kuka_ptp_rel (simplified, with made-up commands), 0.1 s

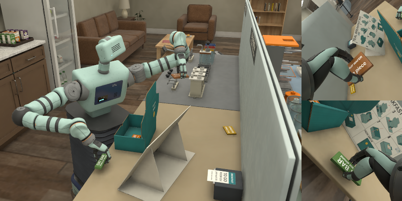R joints 48 88 -34 117 101 -57 17, 517 -280 41, 0 0 -100, 76 65 0, 29, tips 13 16 104, 17 57 105, 3 58 105. L joints 102 87 -36 108 138 -112 64, 493 249 344, 0 0 -100, -91 42 0, 51, tips 12 -5 105, 17 -68 105, 3 -69 105. Torso joints 126. Base. Camera 1555 -833 878, -70 58 -41, 64 77 -1

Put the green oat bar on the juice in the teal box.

R: PTP_REL {A1 3.09, A2 0.50, A3 0.25, A4 -0.16, A5 2.15, A6 -2.96, A7 2.57}
R: GRIP(13.8)
L: PTP_REL {A1 0.02, A2 -0.08, A3 -0.03, A4 -0.05, A5 -0.04, A6 -0.03, A7 0.02}
L: GRIP(36.3)
